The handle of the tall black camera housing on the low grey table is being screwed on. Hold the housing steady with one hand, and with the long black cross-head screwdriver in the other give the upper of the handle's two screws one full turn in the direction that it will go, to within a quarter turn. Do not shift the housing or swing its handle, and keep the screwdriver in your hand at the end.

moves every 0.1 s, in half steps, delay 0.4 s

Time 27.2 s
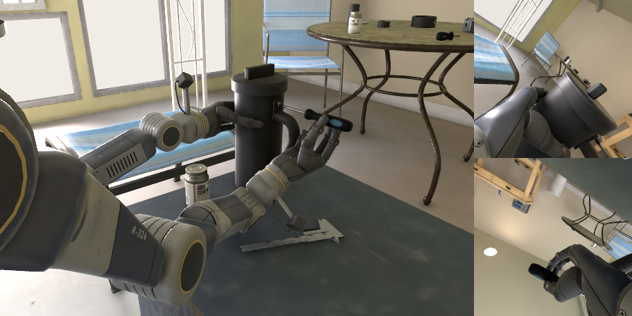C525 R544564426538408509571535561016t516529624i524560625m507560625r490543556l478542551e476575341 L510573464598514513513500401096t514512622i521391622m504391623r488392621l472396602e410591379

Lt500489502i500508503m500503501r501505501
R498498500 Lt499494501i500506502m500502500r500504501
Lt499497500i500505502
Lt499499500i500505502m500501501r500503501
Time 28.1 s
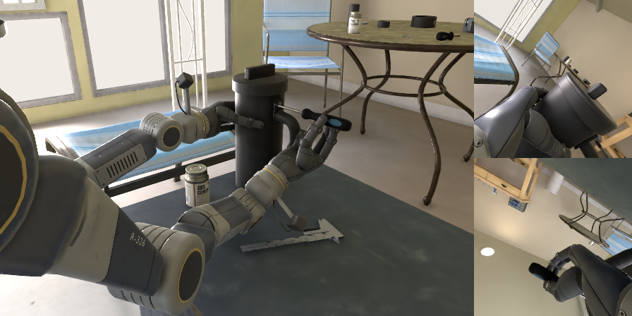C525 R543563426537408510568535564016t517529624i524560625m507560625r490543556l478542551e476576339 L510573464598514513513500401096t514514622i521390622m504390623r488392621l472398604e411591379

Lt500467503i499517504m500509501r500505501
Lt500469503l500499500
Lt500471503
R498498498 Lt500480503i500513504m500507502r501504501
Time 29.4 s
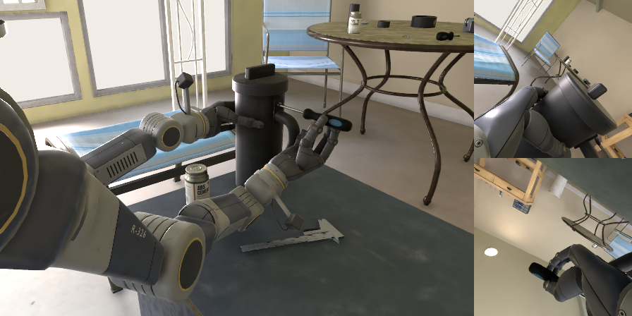C525 R544564426538408509571535561016t517529624i524561625m507560625r490543556l478542551e476574341 L510573464598514513513500401096t515513622i521390622m504390624r488392621l472397603e411591379

Lt500481504i499511504m500506501r500504501
Lt500479504i499513504m500507501r500505501
R498498498 Lt500477504i499513504m501507501
Rt504540480i498477490 Lt500480503i500512503
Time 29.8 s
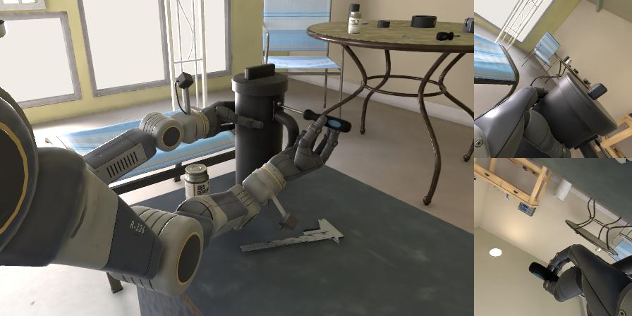C525 R543564426538408508575536556016t517530624i523561625m506560625r490543556l478542551e475573343 L510573464598514513513500401096t514513622i521390622m504390624r488392621l472397603e411591379

R500498496 Lt500490502i500506502m500503500r500502501
R503498494 Lt500494501i500505501m500502500
R503498492498502500500 Lt500498500i500504501
R501498494498508500500 Lt499500500i500504502m500502501
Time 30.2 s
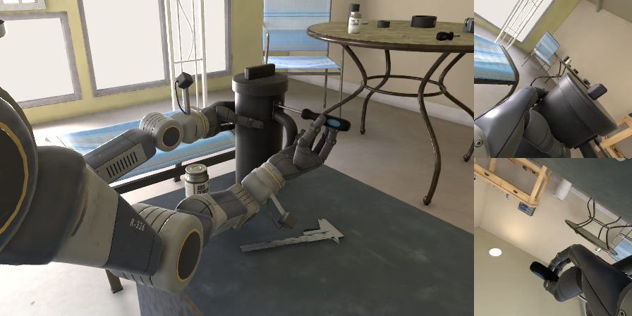C525 R543563426538408508575536556016t517530624i522562626m505560625r490543556l478542551e475573344 L510573464598514513513500401096t514513622i521391623m504391624r488392621l472397603e410591379

R498498498498510500500 L498498500t499501500i500503502
R494496503498506500500t503540480 Lt499498500
R494496503 Lt500489503i500506502m500503501
R496496502 Lt500482504i499510503m500504501
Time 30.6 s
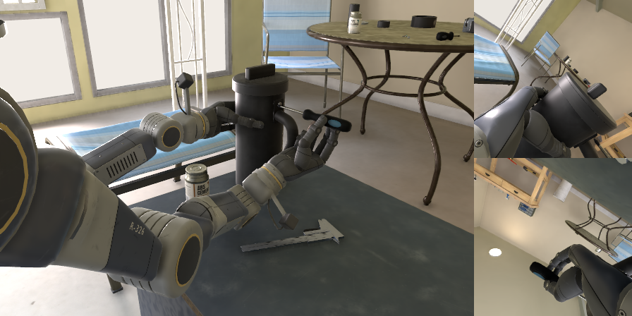C525 R543564426538408508575536555016t517530624i523562626m505560625r490543556l478542551e475574343 L510573463598514512513500401096t515513622i521390622m504390623r488391621l472397603e410591379

Lt500482504i499510503
Lt500481504i499511503m500506501r501503500l500501500
Lt500483503r501504501
Rt502539480 Lt500486503i500509503m500506501
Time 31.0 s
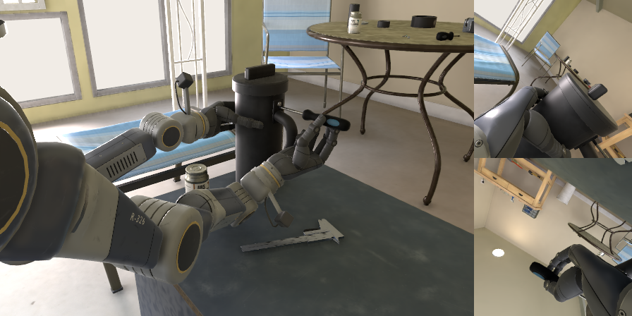C525 R543563426539408507578537551016t517530624i523562626m505560625r490543556l478542551e475571345 L510573464598514513513500401096t514514622i521390622m504391624r488393622l472397603e411591379

R498496498 Lt500491502i500507502m500504500r500503501
R501496494500500502500 Lt500494502i500505502m500503501
R503498490495500506500 Lt500496501i500504502r500502500
R502496486490500513500 Lt500497501m500502501
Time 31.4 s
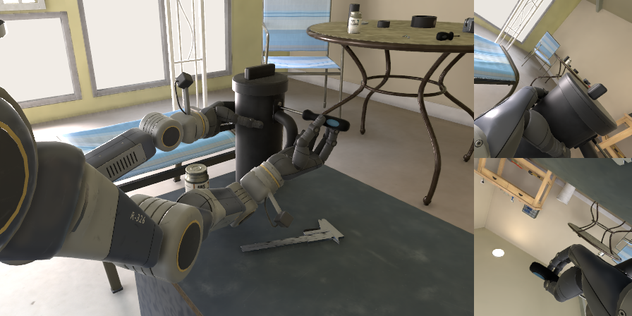C525 R543564426539408507578537551016t516530624i523562626m505560625r490543556l478542551e475571346 L509573464598514513513500401096t514512622i521391622m504391624r488392621l472398603e410591379

R500494480485502524500t504539481m500482491 Lt500497501i500503501r500501500
R498494478480502532500 Lt500498501m500501500r500499500
R495494477476500534500 Lt500494502i499504501
R491494477474500535500 Lt500489503i499505502m500502500r500501500
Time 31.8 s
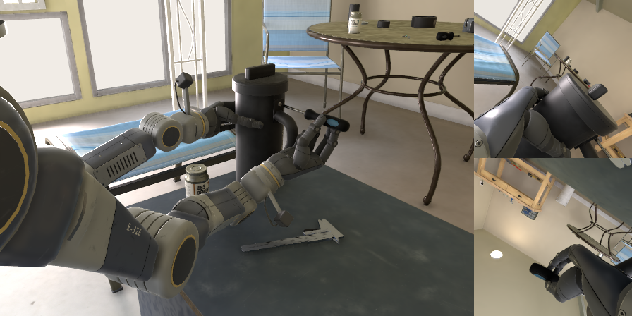C525 R543564425542410510576541550016t514531624i523562626m505561625r490543556l478542551e474574343 L509573464598514513513500401096t514514622i521390622m504391625r488392621l472398603e410591379

R489496477472502535500m502481490 Lr500502501
R486500478472500535500 Lt500489502i500506502m500503500
R488504481472500535500 Li500507502
R490508485470500535500e459480522 Lt500489503r500503501
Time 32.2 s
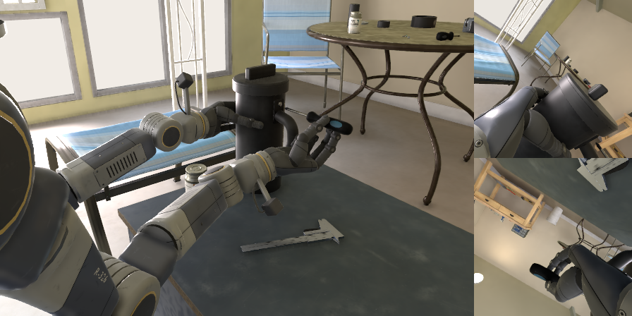C525 R543564422560423521566562543016t513531624i523562626m503561625r490543556l478542551e462584333 L510573463598514512513500401096t514516622i521391623m504391624r488392621l472398603e410591379

R493518491468500537500 Lt500492502i500505502
R494522495470500537500 Lt500495502i500504502r500502500
R494522499472500535500 Lt500496501i500503501m500502501
R496520500475500529500 Lt500497501i500503501m500501501
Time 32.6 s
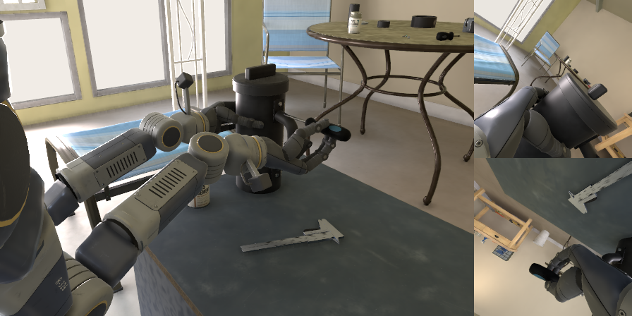C525 R541565418578447535545585527016t514531624i523561625m507561625r490543556l478542551e448584333 L510573463598514512513500401096t514513622i521391623m504391624r488392622l472398603e410591379

R498516500482500520500 Lt500493502i500504501
R500508500490500513500 Lt500488503i500505501m500502500
R500502498 Lt500487503i500505502m500503500
Lt500486503i500506502m500504500l500500501
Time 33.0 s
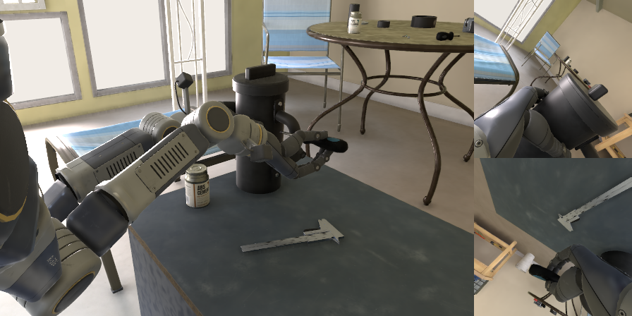C525 R540572417588483544517598504016t513531624i523561625m507561626r490543556l478542551e443577340 L510573464598514513513500401096t514515622i521391623m504392624r488393621l472398603e410591379

R500498498500500500500 Lt500486504i499507503m500505501r500502501
R500498498t506539481i497479491 Lt500490503i499506502m500504501
Lt500493502i500504502m500503501
Lt500493502m500502500
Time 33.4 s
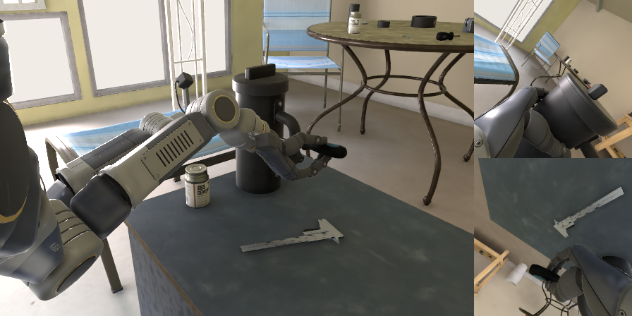C525 R540574418589494545509600497016t513531624i523561625m507561626r490543556l478542551e443573344 L510573464598514513513500401096t514513622i521391623m504391624r488392621l472398603e410591379

R500496498502500498500
R500492498504500496500
R500484498511498491500t507539481 L498498500
R502476498520494486500
R502472496524494483500
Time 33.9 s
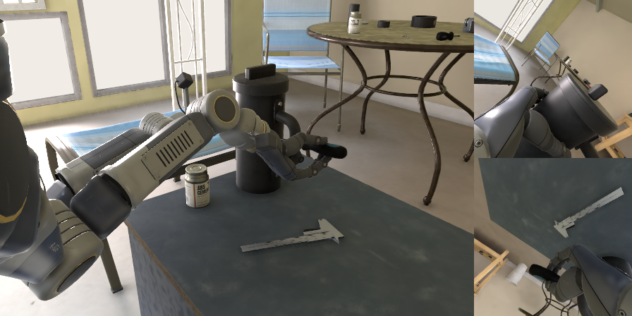C525 R540574417589494545508600497016t513531624i524561625m507562626r490543556l478542551e443574344 L509573464598514513513500401096t514514622i521390622m504392624r488393622l472398604e410591379

R504470496526494481500 L498498500
R504472498525494479500 L496498500
R506476503525496477500
R507482507525496477500
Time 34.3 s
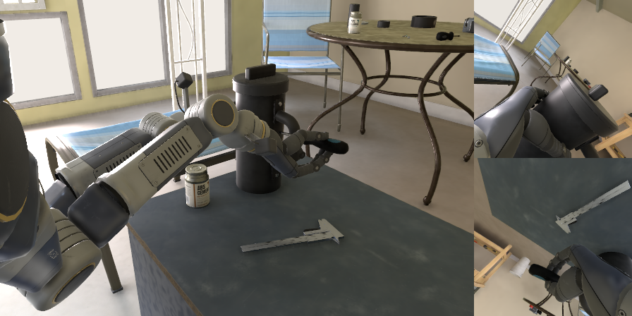C525 R540572417588487546513599503016t514531624i524561625m507561625r490543556l478542551e443576341 L509573464598514513513500401096t514515622i521390623m504392624r488393622l472398604e410591379

R509492511523498474500
R508498515521500474500
R510502519521500474500
R510504519521500476500t508539481m498480489
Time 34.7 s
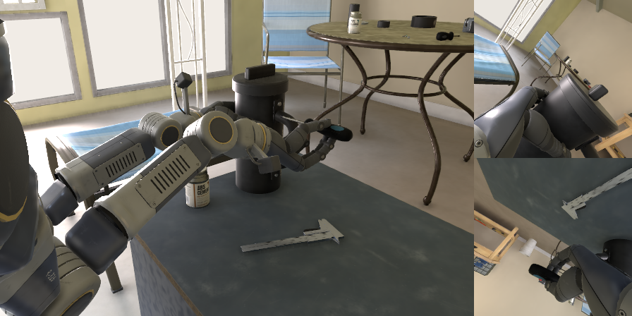C525 R541564417581462544530592525016t514531624i524561625m507561625r490543556l478542551e444581335 L509573464598514513513500401096t514515622i521390623m504392624r488393622l472398604e410591379

R508506519519500478500 Lt501491502i499504501
R504502515516498482500
R503500508511498489500
R502500504505498494500 Lt501490503i500505502
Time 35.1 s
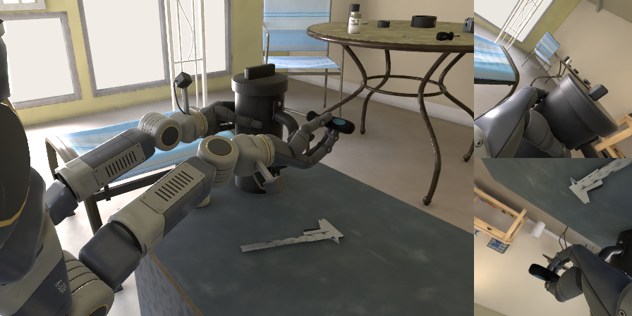C525 R543562420573443538544581538016t514531624i524561625m507561625r490543556l478542551e450584332 L509573464598514513513500401096t514515622i521390623m504392624r488393622l472398604e410591379

Lt501492502i500504501
Lt501494502m500500501
Lt501495502i500503501m500499500
Lt501496501
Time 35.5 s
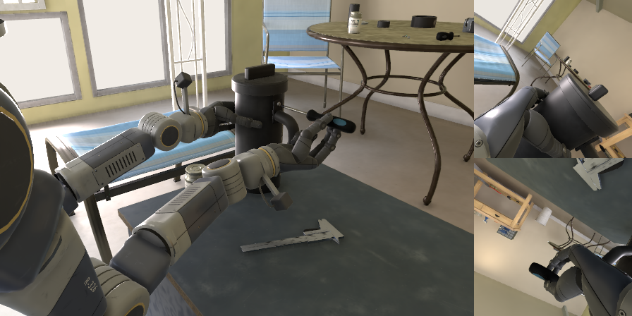C525 R544563424562428529556568548016t516530624i524561625m507561625r490543556l478542551e460585331 L509573464598514513513500401096t515514622i521390622m504392624r488393622l472398604e410591379

R496498500502504500500 Lt501492502m500501500
R490496499500512498500
R488496501500512498500 Lt500491503i500503501m500502500
R492498499500506500500 Lt500490503i500504501m500502500
hold
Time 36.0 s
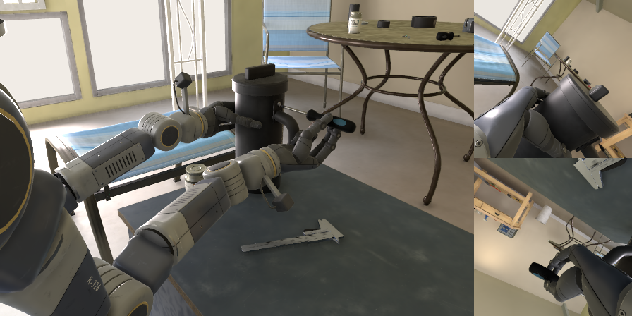C525 R544563425562427529556567549016t516530624i524561625m507561625r490543556l478542551e460585331 L509573464598514513513500401096t515517621i521391623m504392624r488394622l472398604e410591379

hold
Lt501490503
R498498500
R496498502500502500500t505539481
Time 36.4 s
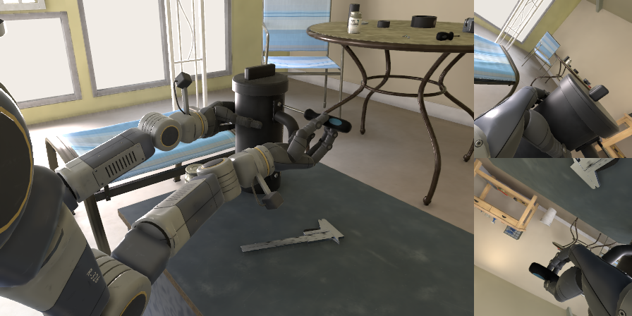C525 R543563425563426525560566545016t516530624i524561625m507560625r490543556l478542551e459583334 L509573464598514513513500401096t515516621i521391623m504393624r488394622l472398604e410591379

R496498502 Li499502501
hold
hold
hold
hold
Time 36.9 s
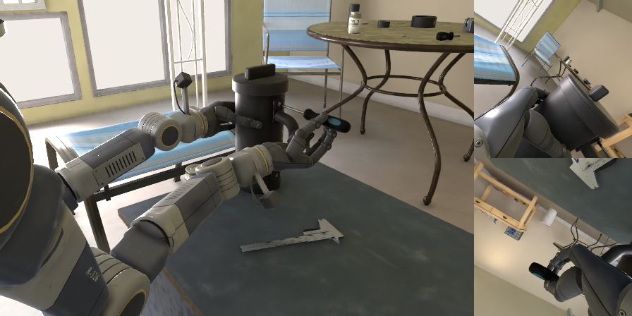C525 R542563425563427525560567544016t516530624i524561625m507560625r490543556l478542551e459583334 L509573464598514513513500401096t514516621i521391623m504393624r488394622l472398604e410591379

hold
R498498500 Lt501490503m500503501
Li500504501r500502500
R498498500 Lt500491503
hold
R498498500 Lt500490503r500503501
Lt500490503i500502501
R497498506500498500500 L502500496t500491502r500502501
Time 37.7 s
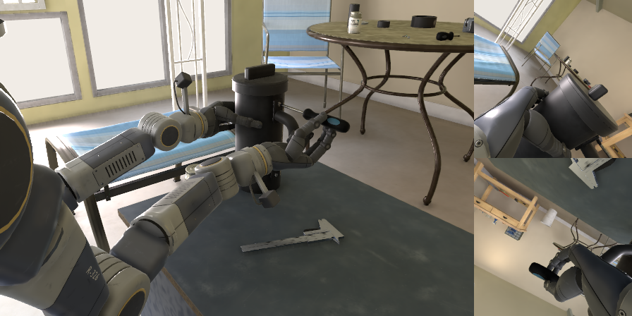C525 R542563425563427525560567544016t516530624i524561625m507560625r490543556l478542551e459583334 L509573464598514513513500401096t515514622i521390623m504392624r488393622l472398604e410591379

R497498510498496502500 L503500494t500492502r500503501
R495496508491496511500t504539481 Lt500494501m500505501r500504501
R492494503483498522500 Lt499493502i500505502m500507501r500505501
R490490501476498532500 Lt499495502i500504502m500504501r500503501
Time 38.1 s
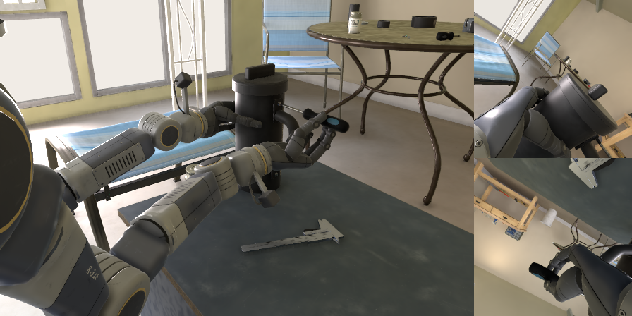C525 R542563425563427525560567544016t516530624i524561625m507561625r490543556l478542551e459583334 L509573464598514513513500401096t515514622i521390622m504392624r488393621l472398604e410591379

R490488499472498535500 Lt499497501
R490488499470498537500 Lt499498501m500503501r500502501
R490490499467498541500 Lt499496501m500505501r500504501
R492490501467498545500 Lm500504501
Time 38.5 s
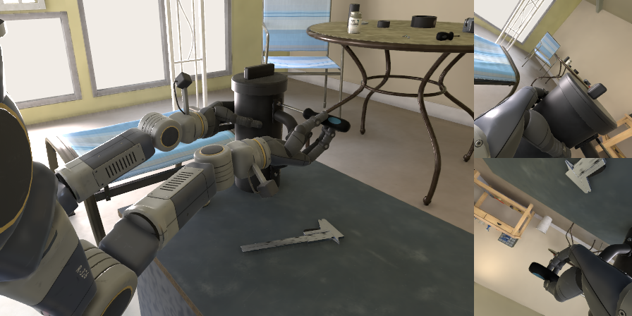C525 R542563426571437531551577538016t517530624i524562626m507560625r490543556l478542551e455582336 L509573464598514513513500401096t515513622i521390622m504391624r488392621l472398604e410591379

R494490501465500546500 Lt499496501
R494490503463498546500
R494488503464498548500
R494488503464498548500t502538482 Lt500495502
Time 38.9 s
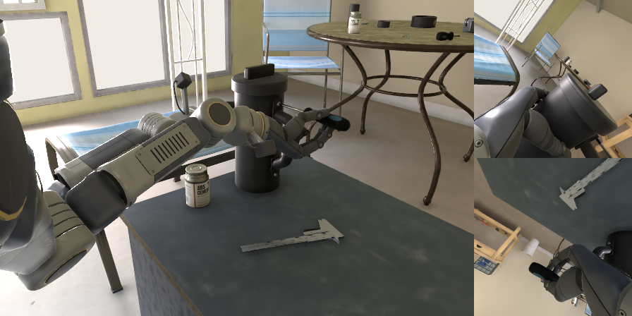C525 R542563426585469543526595518016t516531624i524562626m507561625r490543556l478542551e441571345 L509573464598514513513500401096t514514622i521389622m504392624r488393622l472398604e410591379

R496488504464498548500
R498488504465500546500
R497488506465498544500 Lt499496501r500502501
R497490506469498543500 Lt500497501i500504501m500502500
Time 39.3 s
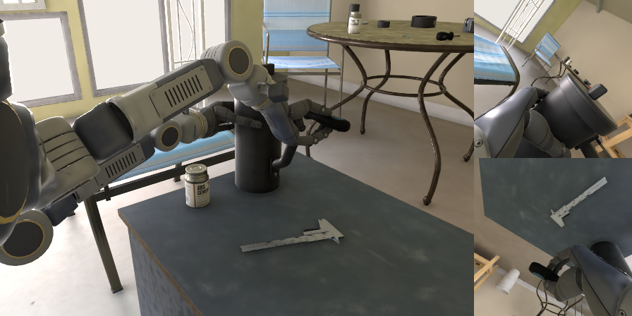C525 R542562426588511546492599492016t517531624i524562626m507561625r490543556l478542551e441552359 L509573464598514513513500401096t514514622i521389622m504392625r488393622l472398604e410591379

R497490506474500537500 Li500503501
R498492502479498528500 Lm500503500r500503501
R498494496488498517500 L505498494t499494501i500504502m500505501r500504501
R499496494499500506500 L502498496t499492502i500506502m500506501r500505501
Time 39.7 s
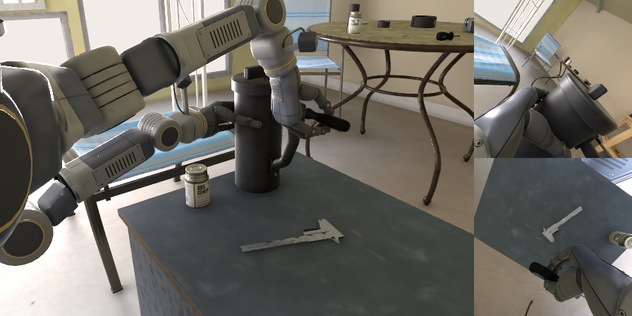C525 R542562426580546539464588470016t517531624i524562626m507561625r490543556l478542551e456532367 L509573464598514513513500401096t515514622i521389622m504391625r488393621l472398604e410591379

R499500492509500493500 L500498498
R499504488516498480500 L500500498500500498500t499490502i500507502m500506501
R497506488524500468500e403574507 Lt500487503
R497506492531502461500e402584493 Lt500485504i500505502
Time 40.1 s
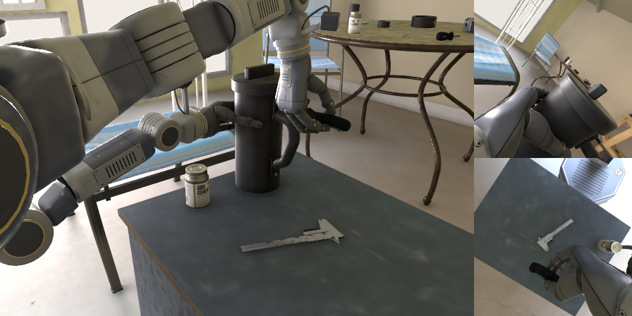C525 R542561426568566530447574457016t516531624i524562626m507561625r490543556l478542551e476519365 L509573464598514513513500401096t515513622i521389622m504391624r488392622l472398604e410591379

R498508496533500457500 Lt499489503i500504501m500504501r500503501
R499508494533500455500 Lt499493502i500502501m500503501r500502501
R499508494535502454500 Lt499495502
R498508496537502454500 Lt499496501i500501501m500502501r500502500
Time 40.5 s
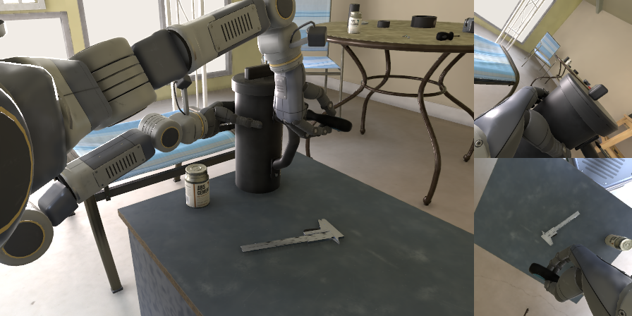C525 R542562425578548539462587469016t515530624i523561625m507561625r490543556l478542551e460529367 L509573464598514513513500401096t515514622i521392623m504393624r488394622l472398604e410592379

R500508498535500454500 Lm500503501
R502508500535500454500 L500498498t499494502
R502508500535500456500 Li500503501r500502501
R502506500533500459500 Lt500495502m500502500
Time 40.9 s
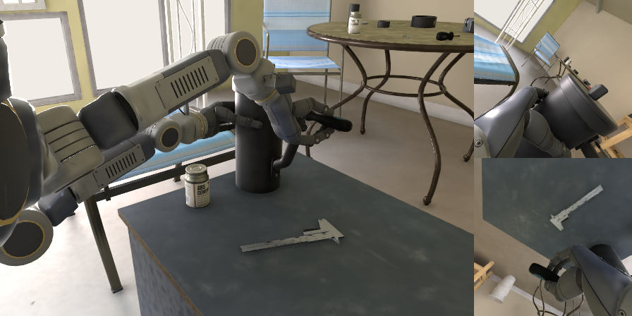C525 R542562425588513546490599491016t515530624i523561625m507561625r490543556l478542551e442549360 L509573464598514513513500401096t515514622i521391623m504392625r488393622l472398604e410592379

R502506502531500461500
R504508502530500465500 Lt500496501i500501500m500501500r500501500
R504508502528498467500 Lt500496501
R502506500526498469500
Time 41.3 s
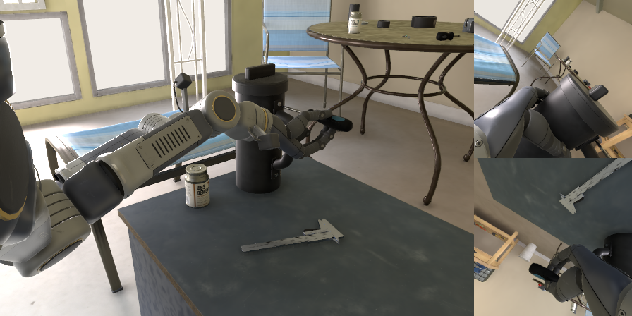C525 R543563424584466542528594520016t515530624i523561625m507561625r490543556l478542551e439568348 L509573464598514513513500401096t514515622i521391623m504392625r488393622l472398604e410592379

R502504500523500472500
R502500500516500482500 Lt500496502r500501500
Lm500501500
hold
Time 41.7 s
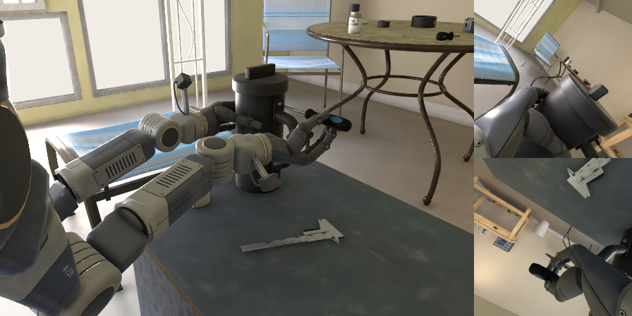C525 R543563425572440534549579536016t515530624i523561625m507561625r490543556l478542551e450581337 L509573464598514513513500401096t514517621i521391623m504392625r488393622l472398604e410592379

Lt500496501m500502500
Lt500493502i500502501m500503501
Lt500491503i500503502m500504501
R500498498502498500500 Lt500486503i500506502m500505501r500503501
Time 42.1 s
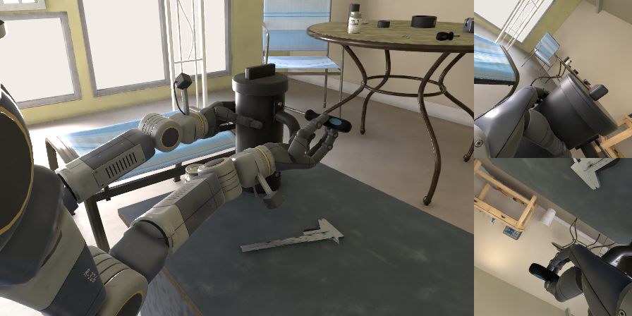C525 R543563425563427526559567545016t515530624i523561625m507561625r490543556l478542551e458583334 L509573464598514513513500401096t515516622i521391623m504392625r488393621l472398604e410592379

R502498498 L498498498t500476505i499511504m500508501r500504501
R504498498502498500500 Lt500474504i499512503m500509501r500506502
R502496500 L494498499t500474505i499514505m500511502r500505501l500501501
Lt500481504i500511503m500509501r500504501l500503501
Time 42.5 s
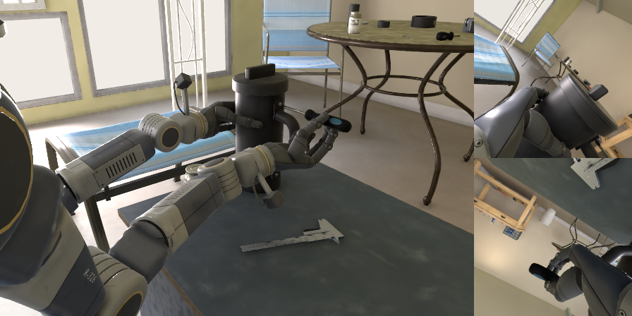C525 R543563425563427526559567545016t515530624i523561625m507561625r490543556l478542551e458583334 L509573464598514513513500401096t514514622i521391623m504392625r488393621l472398604e410592379

L496498498t500486504i500507503m500507501r500503501
Lt500481505i500508503m500509501r500504501
L498498498t500477505i500510503m500510501
Lt500478505m500509501l499497499
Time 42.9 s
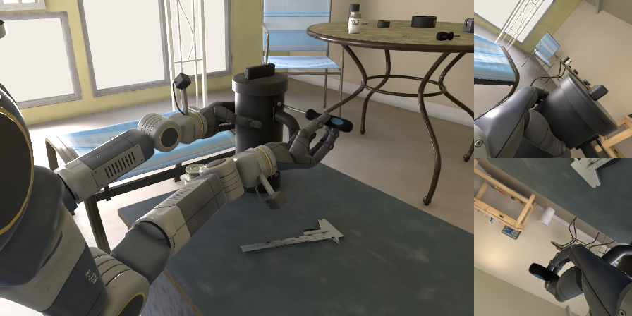C525 R544563425563427526558567547016t515530624i523561625m507561625r490543556l478542551e459583334 L508573464598514513513500401096t514513623i521393623m504393625r488394622l472399604e410592379

R500498498502498500500 Lt500483505i500507503m500507501r500503501
R498498500502496500500 Lt501486505i500505502
R496498500502496500500 Lt501487504m500506501
R496498502 Lt500489503r500502501l500501500
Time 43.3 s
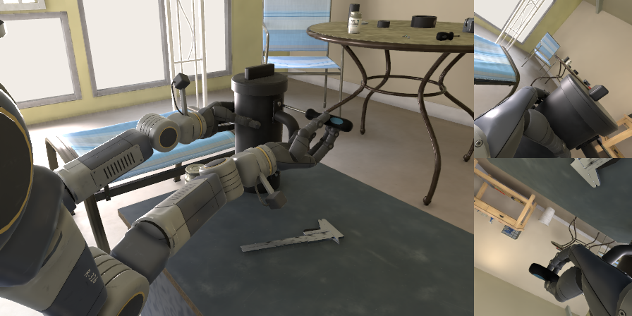C525 R544563425563427526558567547016t515530624i523561625m507561625r490543556l478542551e459583334 L508573464598514513513500401096t514515622i521392623m504393625r488394622l473403606e409592379

R496498504
Lt500484504i499507502m500507500r500503501
Lt500480505i499508503m500508501l500497499
Lt500479505
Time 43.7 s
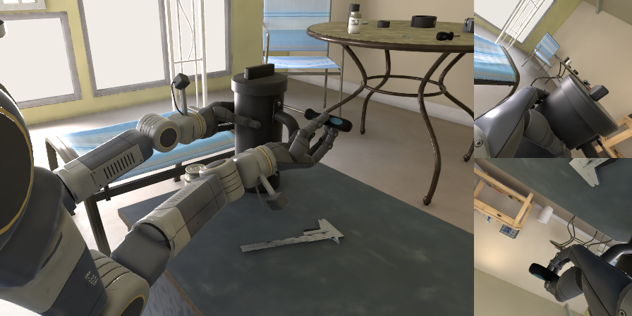C525 R543563425562427527557566549016t515530624i523561625m507561625r490543556l478542551e459584333 L508573464598513513513500401096t515514622i521392623m504393625r488394622l472401605e409592379

hold
R496498502 Lt501481505i500508503r500504501
R491498505500502500500 L502500496t501482504
R489496507496502504500 L503500494t500484504i500508503
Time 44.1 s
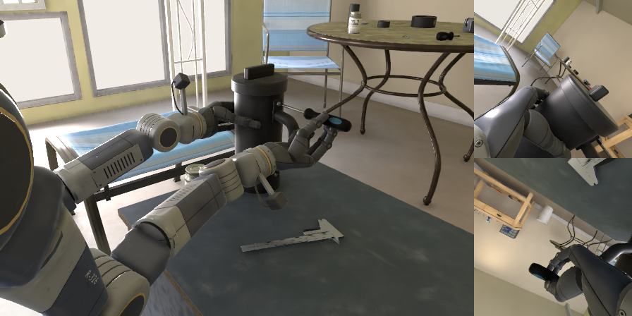C525 R543563426562427527557566549016t515530624i523561625m507561625r490543556l478542551e459584334 L508572464598514513513500401096t514514622i520392623m504394625r488394622l473403606e409592379

R489494505488500515500 L505498492t500487504i500507503m501507501r500503500
R490492501481500524500 Lt499490504i500507503m501507501r500502500
R490490501475498529500 Lt500493503i500507503m500506501
R490490501472498533500 Lt500494502i500506502
